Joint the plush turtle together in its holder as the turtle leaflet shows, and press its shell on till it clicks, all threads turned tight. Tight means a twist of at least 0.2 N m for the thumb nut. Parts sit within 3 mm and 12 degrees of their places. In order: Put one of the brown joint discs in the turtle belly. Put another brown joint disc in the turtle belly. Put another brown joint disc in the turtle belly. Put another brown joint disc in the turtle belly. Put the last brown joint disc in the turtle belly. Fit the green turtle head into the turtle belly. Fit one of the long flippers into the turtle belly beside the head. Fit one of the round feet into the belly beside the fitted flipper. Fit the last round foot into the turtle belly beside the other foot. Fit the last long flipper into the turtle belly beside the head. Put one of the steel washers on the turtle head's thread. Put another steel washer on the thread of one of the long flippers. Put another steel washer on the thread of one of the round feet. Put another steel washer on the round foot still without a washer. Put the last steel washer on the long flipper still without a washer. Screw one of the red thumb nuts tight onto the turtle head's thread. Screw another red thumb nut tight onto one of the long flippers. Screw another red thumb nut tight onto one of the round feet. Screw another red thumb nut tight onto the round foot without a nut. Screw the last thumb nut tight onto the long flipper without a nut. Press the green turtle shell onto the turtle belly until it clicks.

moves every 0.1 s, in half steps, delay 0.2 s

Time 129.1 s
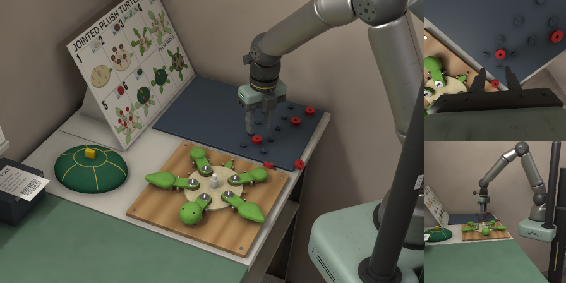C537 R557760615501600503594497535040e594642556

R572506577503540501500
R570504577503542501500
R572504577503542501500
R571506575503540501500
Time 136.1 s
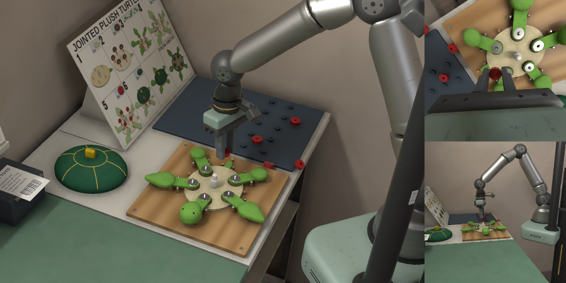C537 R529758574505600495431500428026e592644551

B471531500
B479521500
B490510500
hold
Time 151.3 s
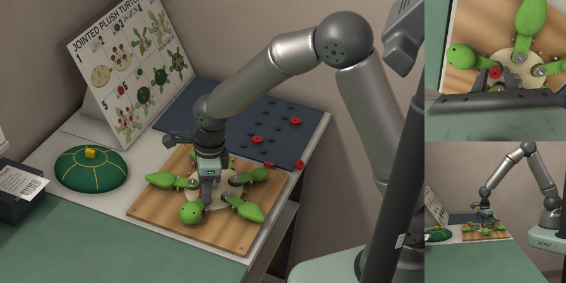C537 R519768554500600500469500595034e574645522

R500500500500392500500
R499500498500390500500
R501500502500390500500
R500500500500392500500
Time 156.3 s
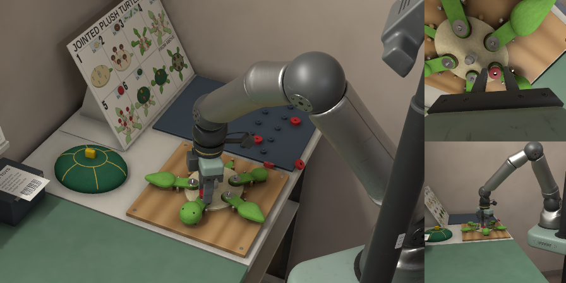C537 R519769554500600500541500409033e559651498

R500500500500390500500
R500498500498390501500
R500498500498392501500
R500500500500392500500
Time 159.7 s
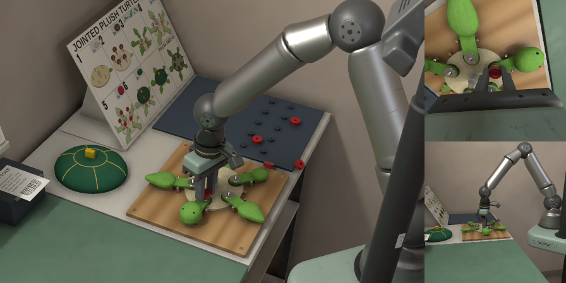C537 R519768554500600500427500432025e580646535

R500500500500608500500
R500500500499608498500e482498468
R500500500500610500500
R500500500500610500500
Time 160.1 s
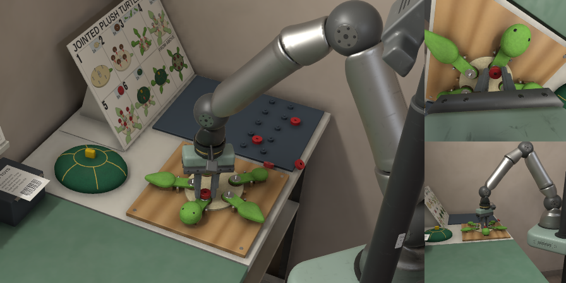C537 R519768554500600500400500507025e577645528

R500500500499608498500
R500500500499608498500
R500500500500608500500
R502500499500608500500
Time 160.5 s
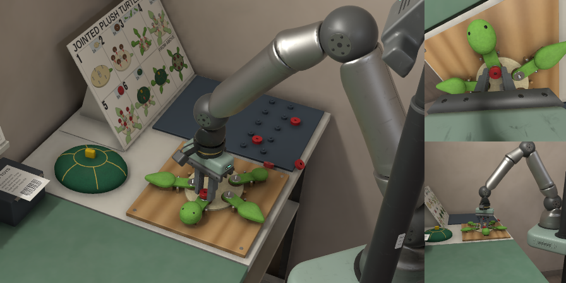C537 R519768554500600500438500579025e574645523

R502500499499610498500e481502471
R500500500499610498500
R500500500500608500500
R500500500500608500500
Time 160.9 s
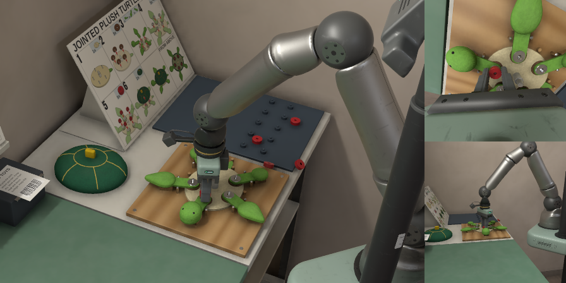C537 R519768554500600500517500598025e571645517

R500500500500610500500
R500500500500610500500
R500500500500608500500e481508469
R500500500500608500500
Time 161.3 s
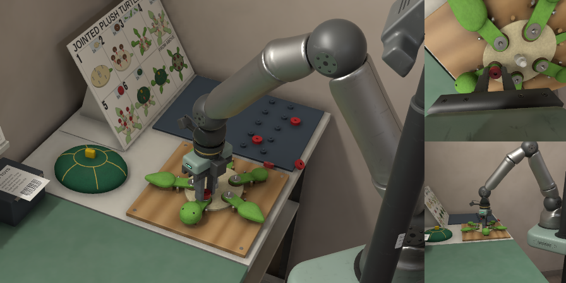C537 R519768554500600500590500544025e567646512

R500500500500608500500
R500500500500608500500
R500500500500610500500
R500500500500610500500e479514463
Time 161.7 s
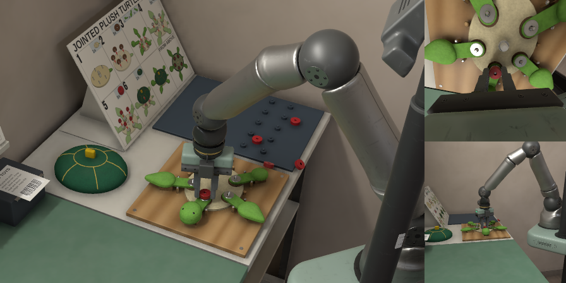C537 R519768554500600500593500463025e563648505

R502500499500608500500
R500500500502608499500
R500500500502602499510
R500500500500564500508
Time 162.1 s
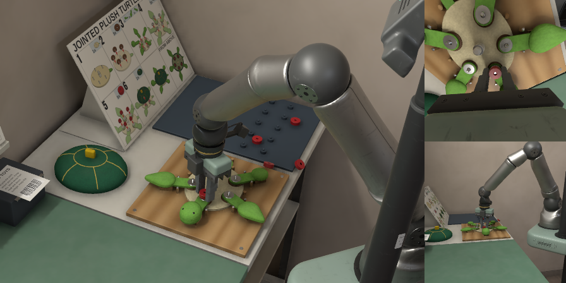C537 R519769554500600500535500406025e559651497

hold
hold
R500500500502492499500
R500500500502454499500
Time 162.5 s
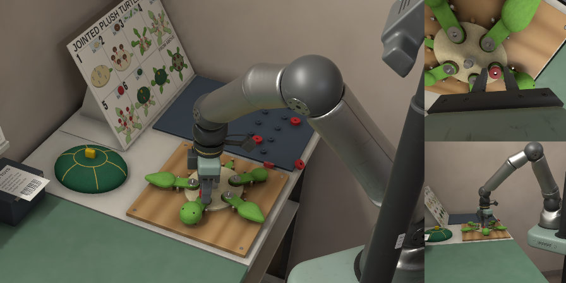C537 R519769554500600499507499400033e557653495

R500500500500412500500
R501500502500394500500
R500500500500390500500e519486531
R500500500500390500500
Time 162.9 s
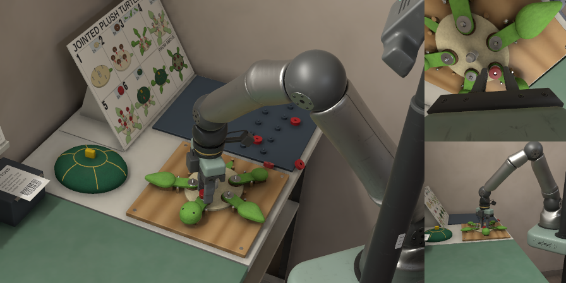C537 R519769554500600500559500419033e561650500

R500500500500390500500
R500498500500392500500
R500500500499392498500
R500500500499392498500
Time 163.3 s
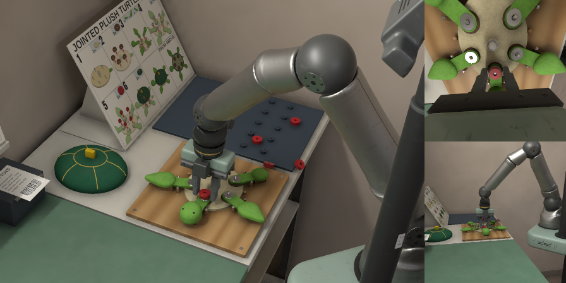C537 R519769554500600500598500480033e565647507

R500500500500392500500e513494525
R500500500498392501500
R500500500498390501500
R500500500500390500500
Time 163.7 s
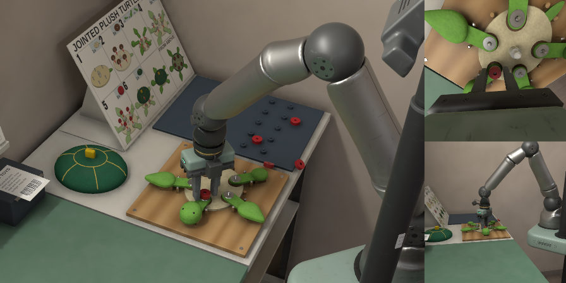C537 R519769554500600500581500559033e568646513

R500500500500392500500
R500500500500392500500
R500500500500392500500e513498519
R500500500500392500500
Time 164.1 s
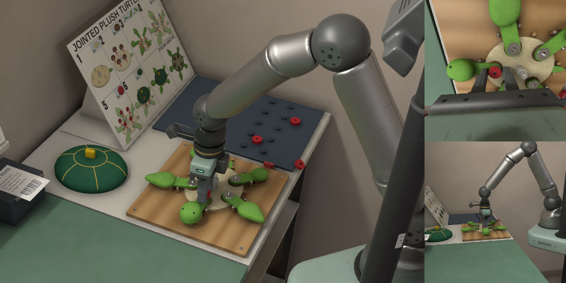C537 R519769554500600500510500599033e572645520

R500500500500390500500
R500498500500392500500
R500500500500392500500
R500500500500392500500
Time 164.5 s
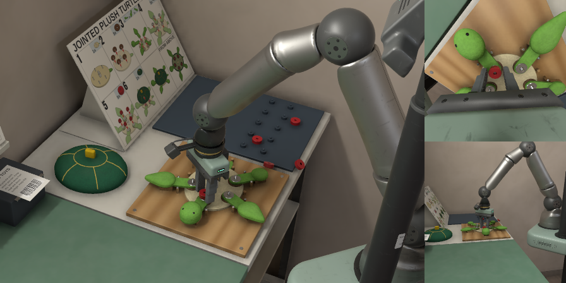C537 R519768554500600500426500567033e575645525

R500500500500390500500
R500500500500390500500e512502521
R500500500500392500500
R499500498500392500500
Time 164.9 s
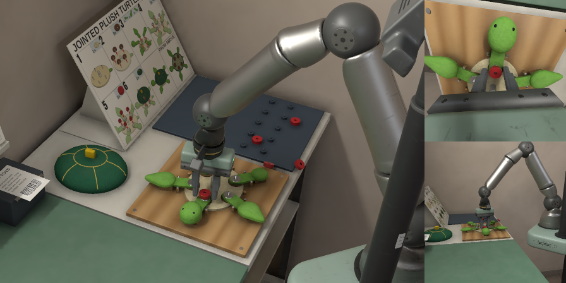C537 R519768554500600500400500500033e578645530

R500500500498398501500
R500500500498438501500
R500500500500480500500
hold
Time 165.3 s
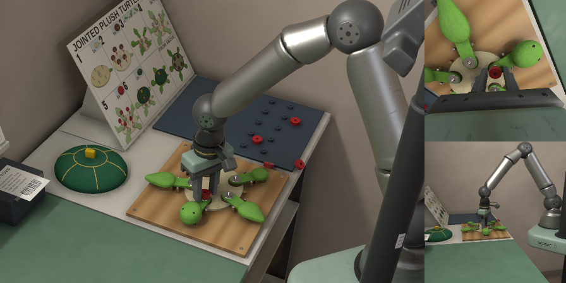C537 R519768554500600500428500431033e581646536

R501500502500500500467
hold
hold
R500500500
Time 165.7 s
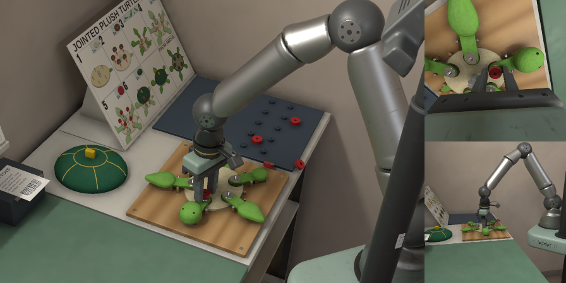C537 R519768554500600500431500428026e581646536

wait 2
R500500500500544500500
R500500500500590500500
R500500500500604500500e484494467
R500500500500604500500
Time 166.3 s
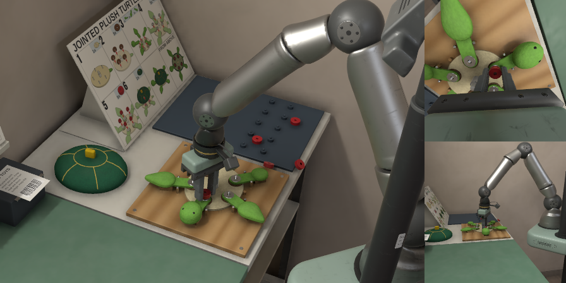C537 R519768554500600500411500455026e580646534

R500500500500604500500
R500500500500604500500
R500500500500606500500
R500500500500606500500
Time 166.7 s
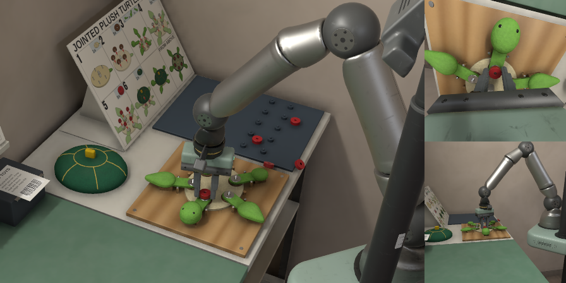C537 R519768554500600500405500532026e576645528

R500500500500604500500
R500500500500604500500
R500500500500604500500e483500470
R502500499500604500500
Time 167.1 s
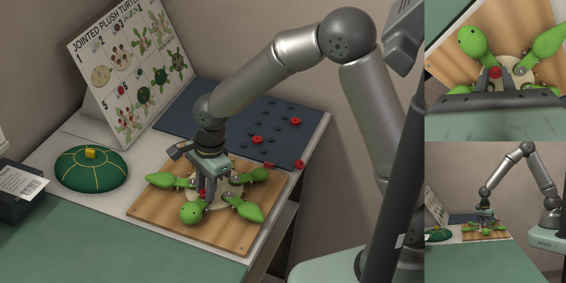C537 R519768554500600500458500591026e574645523

R500500500500604500500
R500500500500604500500
R500500500500604500500
R500500500500604500500
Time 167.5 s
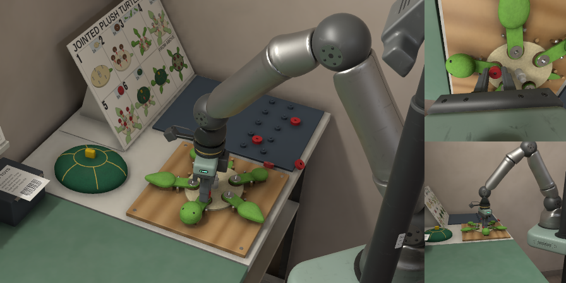C537 R519769554500600500536500593026e570645517

R500500500500604500500
R500500500500606500500
R500500500500606500500e481508469
R500500500500604500500
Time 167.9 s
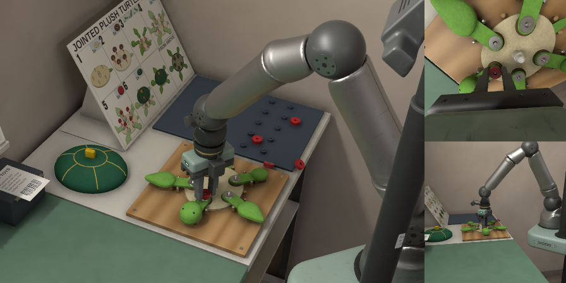C537 R519769554500600500596500529026e567646511

R502500499500604500500
R502500499500598500500
R502500499500562500500
hold
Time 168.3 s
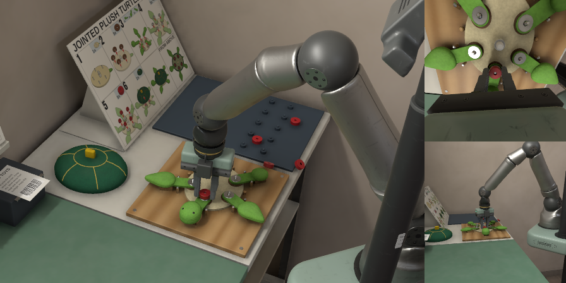C537 R519769554500600500593500463026e563648505

hold
hold
R502500499500542500500
R502500499500582500500
